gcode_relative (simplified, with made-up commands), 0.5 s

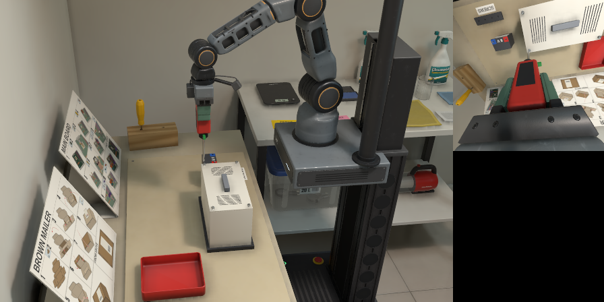R 453 94 1147, 0 1 -100, -1 100 1, 42. Base. Camera 595 1575 1920, -12 -84 -52, -99 13 2

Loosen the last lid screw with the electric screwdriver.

G91 G1 X23.1 Y-85.0 Z-14.5 A-0.1 B-0.2 C1.0 S32.1
